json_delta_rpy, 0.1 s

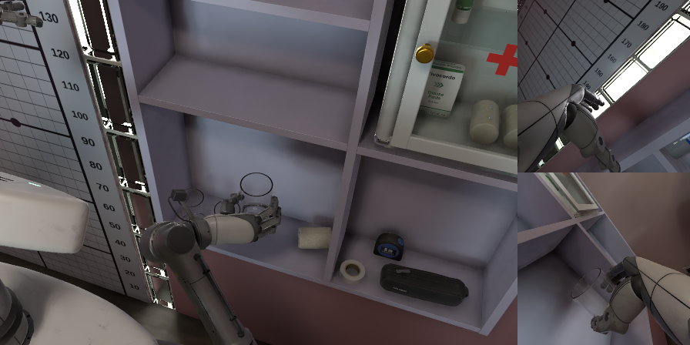R 590 -77 272, 96 -4 -26, -5 -100 0, 57, tips 12 12 134, 24 84 135, 6 86 135, -11 86 131. L 534 324 670, 78 -60 -19, -61 -79 2, 104, tips 9 10 133, 25 -112 135, 7 -113 135, -11 -113 131. Camera -70 -312 1048, 67 24 -70, 34 -94 1

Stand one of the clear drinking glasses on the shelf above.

{"right": {"position": {"x": -5.3, "y": -3.6, "z": 22.8}, "grip": 0.41, "index": {"index_x": 0.6, "index_y": 1.3, "index_z": 0.3}}}
